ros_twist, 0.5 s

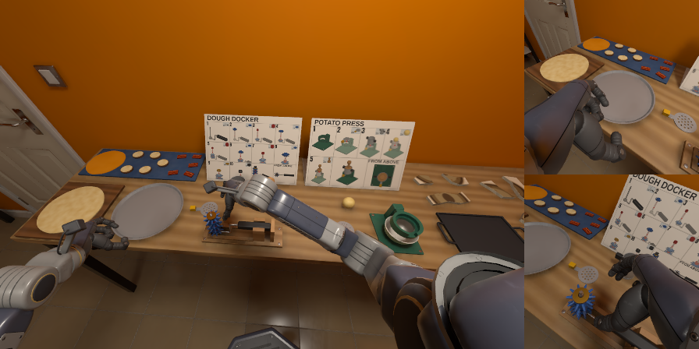R 505 21 164, 2 41 -91, 100 -8 -1, 72, tips 15 4 124, 24 90 125, 6 91 125, -10 40 66, -21 39 59. L 465 314 170, 37 -49 -79, -81 -59 -1, 29, tips 16 -16 107, 16 -77 107, 6 -44 74, -10 -40 66, -22 -39 60. Base. Head -12 46. Camera 112 -15 694, 68 -15 -72, -21 -98 0

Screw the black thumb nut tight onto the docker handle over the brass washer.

right_twist: {linear: {x: 0.009, y: -0.187, z: -0.047}, angular: {x: -0.28, y: -0.04, z: 0.61}}
right_gripper: {position: 0.044}
right_thumb: {thumb_x: 0.000, thumb_y: 0.014, thumb_z: 0.000}
right_index: {index_x: 0.000, index_y: -0.018, index_z: 0.001}
right_middle: {middle_x: 0.000, middle_y: -0.016, middle_z: 0.000}
right_ring: {ring_x: 0.000, ring_y: 0.000, ring_z: 0.002}
right_little: {little_x: 0.000, little_y: -0.001, little_z: 0.003}
left_twist: {linear: {x: 0.000, y: -0.001, z: 0.000}, angular: {x: 0.00, y: 0.00, z: 0.00}}
left_gripper: {position: 0.029}
left_thumb: {thumb_x: 0.000, thumb_y: 0.000, thumb_z: 0.000}
left_index: {index_x: 0.000, index_y: 0.000, index_z: 0.000}
left_middle: {middle_x: 0.000, middle_y: 0.000, middle_z: 0.000}
left_ring: {ring_x: 0.000, ring_y: 0.000, ring_z: 0.000}
left_little: {little_x: 0.000, little_y: 0.000, little_z: 0.000}
cmd_vel: {linear: {x: 0.000, y: 0.000}, angular: {z: 0.000}}
head: {pan: 0.00, tilt: 0.00}
